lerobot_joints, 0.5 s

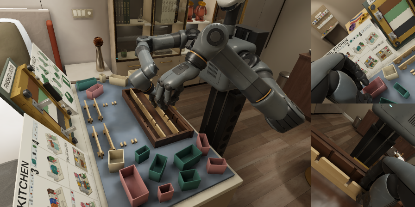R joints 76 34 -71 95 122 -102 -102, 415 -5 66, -7 -3 -100, -100 -3 7, 0, tips 16 38 123, 24 55 125, 6 55 124, -14 43 56. L joints 40 71 -7 120 69 -97 41, 553 303 310, 0 0 -100, -100 0 0, 15, tips 17 -31 123, 25 -63 124, 6 -63 125, -13 -41 66. Torso joints 660. Base. Camera 826 704 632, -41 -72 -56, -89 45 7
{"right_j1.pos": 76.1, "right_j2.pos": 33.7, "right_j3.pos": -70.6, "right_j4.pos": 94.7, "right_j5.pos": 121.6, "right_j6.pos": -101.7, "right_j7.pos": -102.4, "right_grip.pos": 0, "right_thumb_x.pos": 16.1, "right_thumb_y.pos": 38.5, "right_thumb_z.pos": 123.0, "right_index_x.pos": 24.2, "right_index_y.pos": 55.0, "right_index_z.pos": 124.6, "right_middle_x.pos": 5.6, "right_middle_y.pos": 54.6, "right_middle_z.pos": 124.1, "right_ring_x.pos": -13.5, "right_ring_y.pos": 42.6, "right_ring_z.pos": 56.3, "left_j1.pos": 40.4, "left_j2.pos": 71.3, "left_j3.pos": -6.7, "left_j4.pos": 120.0, "left_j5.pos": 68.6, "left_j6.pos": -97.3, "left_j7.pos": 41.4, "left_grip.pos": 16, "left_thumb_x.pos": 17.0, "left_thumb_y.pos": -31.1, "left_thumb_z.pos": 123.3, "left_index_x.pos": 25.0, "left_index_y.pos": -63.0, "left_index_z.pos": 124.5, "left_middle_x.pos": 5.6, "left_middle_y.pos": -62.9, "left_middle_z.pos": 124.5, "left_ring_x.pos": -13.1, "left_ring_y.pos": -40.7, "left_ring_z.pos": 66.4, "t1.pos": 660.4, "forward.pos": 0.0, "left.pos": 0.0, "turn_left.pos": 0.0}

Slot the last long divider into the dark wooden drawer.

{"right_j1.pos": 74.6, "right_j2.pos": 32.7, "right_j3.pos": -71.7, "right_j4.pos": 93.6, "right_j5.pos": 119.6, "right_j6.pos": -100.8, "right_j7.pos": -103.8, "right_grip.pos": 0, "right_thumb_x.pos": 19.5, "right_thumb_y.pos": 64.3, "right_thumb_z.pos": 111.8, "right_index_x.pos": 23.2, "right_index_y.pos": 39.1, "right_index_z.pos": 117.7, "right_middle_x.pos": 5.6, "right_middle_y.pos": 42.8, "right_middle_z.pos": 117.5, "right_ring_x.pos": -13.4, "right_ring_y.pos": 42.7, "right_ring_z.pos": 56.3, "left_j1.pos": 40.6, "left_j2.pos": 71.3, "left_j3.pos": -6.9, "left_j4.pos": 119.8, "left_j5.pos": 68.5, "left_j6.pos": -97.3, "left_j7.pos": 41.3, "left_grip.pos": 17, "left_thumb_x.pos": 17.1, "left_thumb_y.pos": -30.9, "left_thumb_z.pos": 123.5, "left_index_x.pos": 24.9, "left_index_y.pos": -63.3, "left_index_z.pos": 124.7, "left_middle_x.pos": 5.6, "left_middle_y.pos": -63.3, "left_middle_z.pos": 124.6, "left_ring_x.pos": -13.1, "left_ring_y.pos": -40.5, "left_ring_z.pos": 66.0, "t1.pos": 660.0, "forward.pos": 0.0, "left.pos": 0.0, "turn_left.pos": 0.0}
